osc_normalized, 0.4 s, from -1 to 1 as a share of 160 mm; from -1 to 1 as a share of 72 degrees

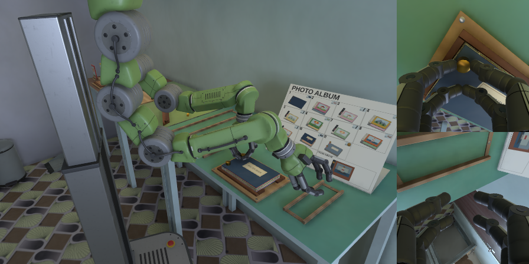R 556 -399 110, 63 -26 -73, 77 33 54, 30, tips 18 -23 147, 18 22 146, -18 22 146, -18 -23 146. L 454 -93 47, -5 -7 -100, 81 -59 0, 14, tips 19 15 146, 18 -15 146, -18 -7 143, -18 6 143. Base. Camera 68 -895 611, 23 86 -46, 96 -28 -5

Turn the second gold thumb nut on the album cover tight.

[0.000, 0.000, 0.000, 0.000, 0.000, 0.000, 0.52, 0.000, 0.000, 0.000, 0.000, 0.000, 0.000, 0.000, 0.000, 0.000, 0.000, 0.000, 0.000, -0.034, 0.071, 0.004, -0.001, 0.003, -0.642, 0.99, 0.000, 0.000, 0.000, 0.000, 0.000, 0.000, 0.000, 0.000, 0.000, 0.000, 0.000, 0.000, 0.000, 0.000, 0.000]
